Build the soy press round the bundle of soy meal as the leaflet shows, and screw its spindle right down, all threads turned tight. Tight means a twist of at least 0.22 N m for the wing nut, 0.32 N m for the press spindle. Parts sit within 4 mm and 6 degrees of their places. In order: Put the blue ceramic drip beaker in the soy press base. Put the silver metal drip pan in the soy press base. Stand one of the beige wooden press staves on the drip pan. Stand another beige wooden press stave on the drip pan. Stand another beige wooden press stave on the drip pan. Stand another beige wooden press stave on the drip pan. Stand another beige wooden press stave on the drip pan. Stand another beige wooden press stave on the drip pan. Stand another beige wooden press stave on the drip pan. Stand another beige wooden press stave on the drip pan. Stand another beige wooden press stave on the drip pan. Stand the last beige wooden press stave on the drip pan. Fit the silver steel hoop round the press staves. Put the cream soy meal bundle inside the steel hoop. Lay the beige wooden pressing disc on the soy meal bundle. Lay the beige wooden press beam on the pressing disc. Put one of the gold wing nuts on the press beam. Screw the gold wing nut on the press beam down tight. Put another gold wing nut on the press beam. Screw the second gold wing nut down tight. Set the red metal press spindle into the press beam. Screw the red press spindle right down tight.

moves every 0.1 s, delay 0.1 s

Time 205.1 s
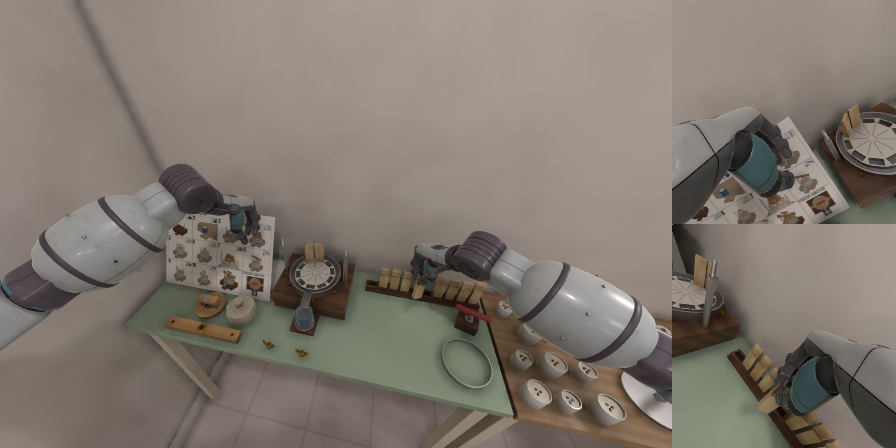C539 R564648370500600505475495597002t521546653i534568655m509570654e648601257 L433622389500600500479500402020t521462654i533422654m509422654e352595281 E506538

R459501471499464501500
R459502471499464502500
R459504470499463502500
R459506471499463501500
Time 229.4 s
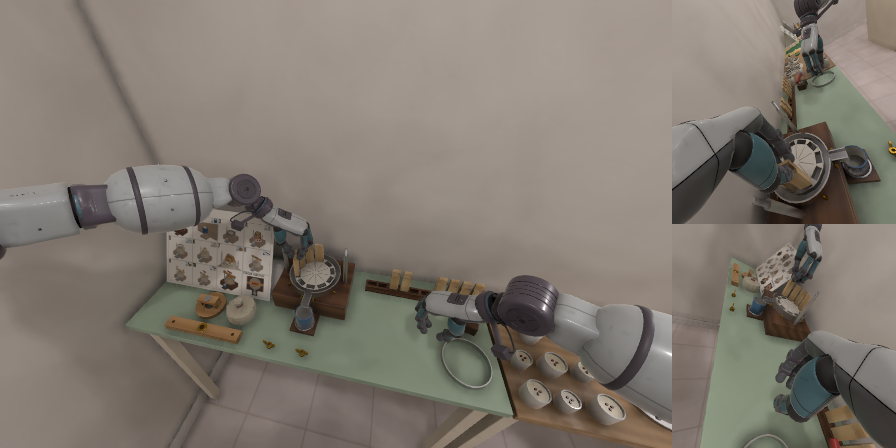C539 R564654331500600501429499570019t521538653i534578655m509578655e663583233 L468637385503600500401503488002t521455653i534433655m508431654e363552310 E506538

L499502502501496499500
L499505501
L500506500
L500506500
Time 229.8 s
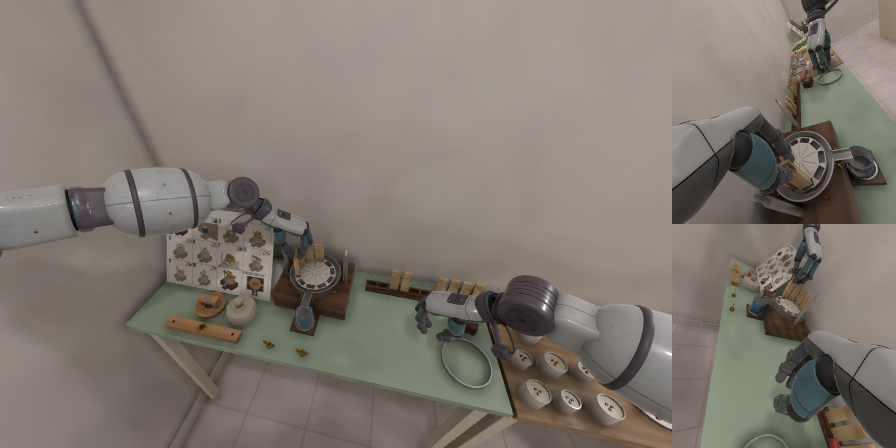C539 R564654331500600501429499570019t521538653i534578655m509578655e663583234 L468638386504600501401504484002t521455653i534433655m508431654e362553310 E506538

L500505500
L500505500
L500505500
L500505500i497511495m500509495
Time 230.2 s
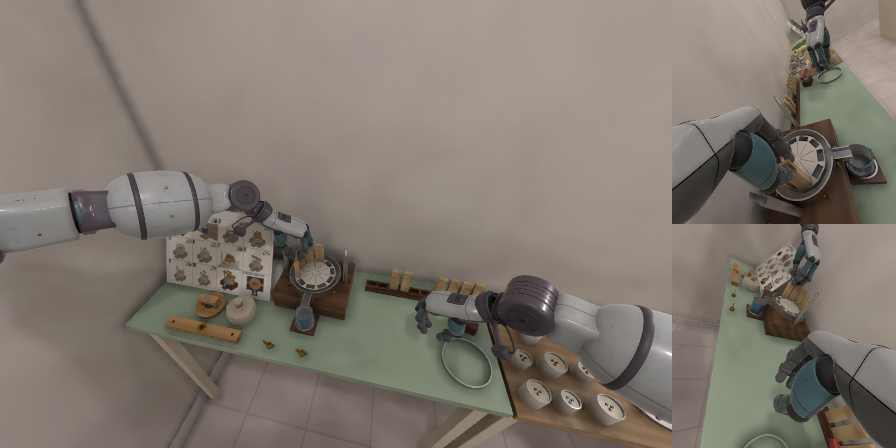C539 R564654331500600501429499570019t521538653i534578655m509578655e663583234 L468641386504600501401504484002t521455653i534433655m508431654e362554310 E506538

L500505500
L500505500
L500505500e501499502
L500505500
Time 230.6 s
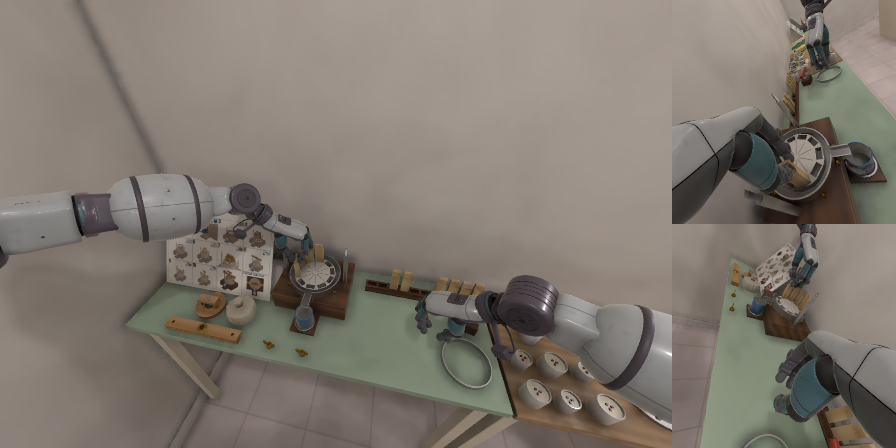C539 R564654331500600501429499570019t521538653i534578655m509578655e663583233 L468643386504600501401504484002t521455653i534433654m509431654e362555310 E506538

L500505500
L500504500
hold
hold
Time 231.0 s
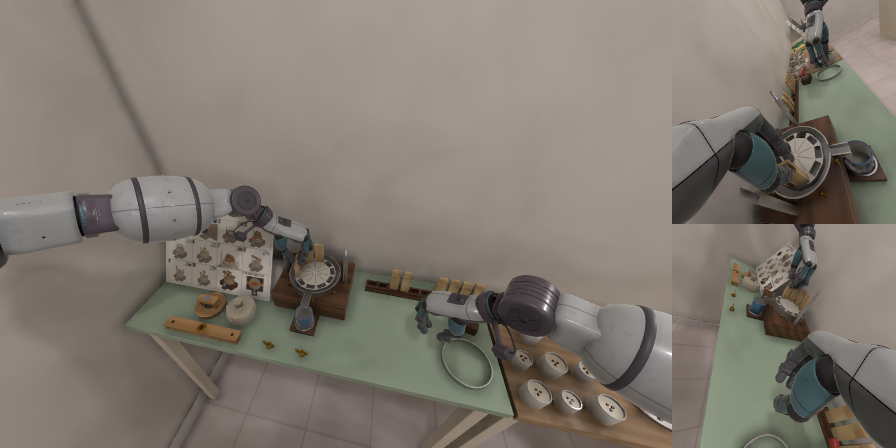C539 R564653331500600501429499570019t521538653i534578655m509578655e663583233 L468644385504600501401504484002t521455653i534433654m509431654e363555310 E506538

L500502500t501487496i498507497m499506497
Lt500497499i500502499m500501499
Lt500501500i500499500m500499500
hold
Lt500501500i500499500m500499500
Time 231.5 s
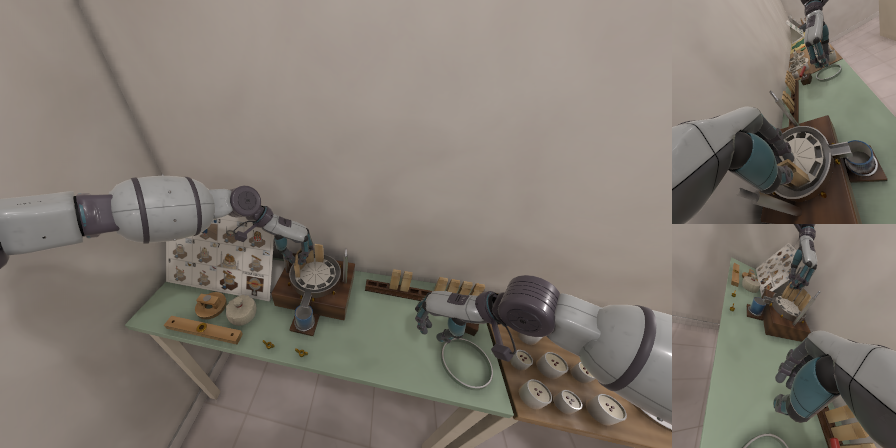C539 R564653331500600501429499570019t521538653i534578655m509578655e663583233 L468644385504600501401504484005t521456653i534432654m509430654e363555310 E506538

Li500499500m500499500
Lt500503500i500496500m500496500
Lt501507500i500492500m500494500
Lt501505500
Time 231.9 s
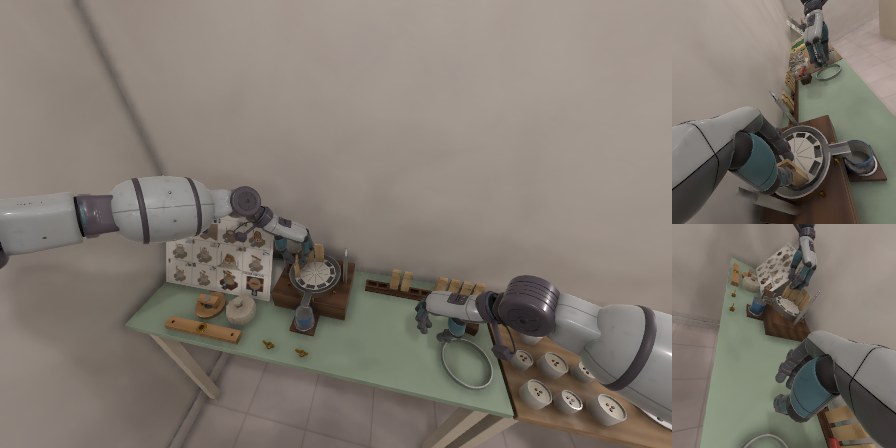C539 R564653331500600501429499570019t521538653i534578655m509578655e663583233 L468645385504600501401504484007t521457653i534430654m509428654e363555310 E506538

Lt500502500
L500498500
L500490500
L501478500t500502500i500497500m500497500
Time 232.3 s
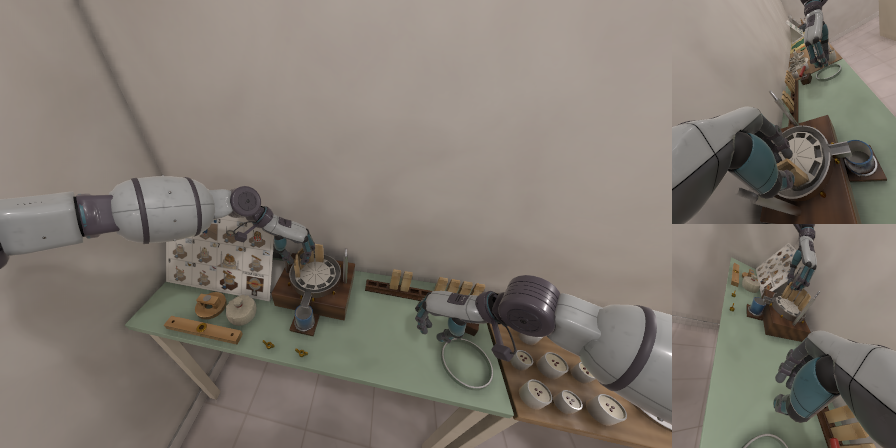C539 R564653331500600501429499570019t521538653i534578655m509578655e663583233 L468644385504600501401504484019t521462653i534423654m509423654e363555310 E506538

L505465500500498500500e498482499
L514458500499494500500e501476502
L532457500499487500500e508471509
L547466500499482500500e517469516
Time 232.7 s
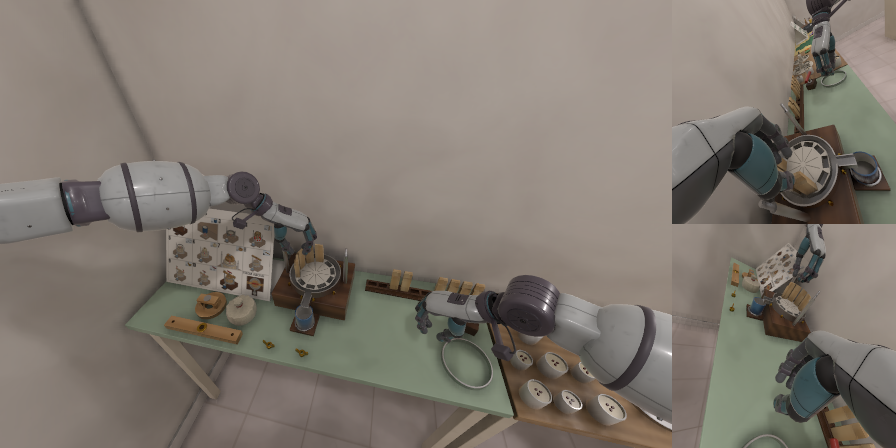C539 R564653331500600501429499570019t521538653i534578655m509578655e663583233 L471631386504600501402504480023t521464653i534420654m509420654e362549310 E506538

L552479500500481500500e525470521
L550489501500481500500
L548498500500481500500e531487523
L549501500500480500500e530510523
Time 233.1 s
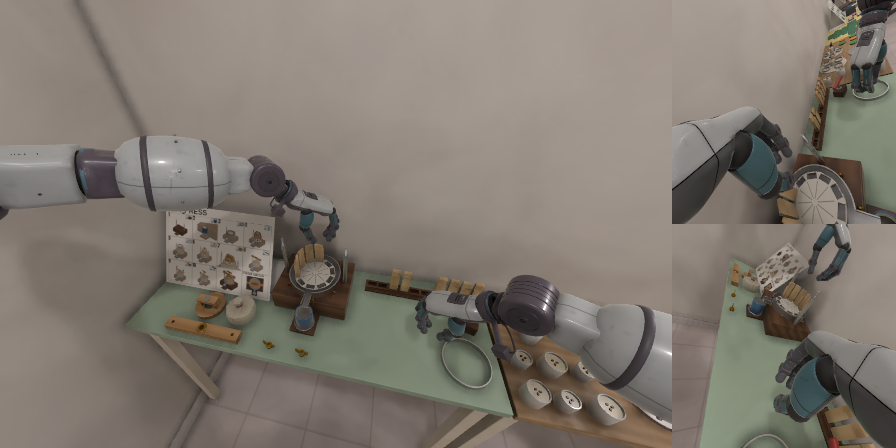C539 R564654331500600501429499570019t521538653i534578655m509578655e663583233 L490621386503600501411503454024t521464653i534420654m509420654e371536318 E506538

L551503500501479500500e531532523
L556506500501477500500e540541526
L563506501501475500500
L568508501501474500500
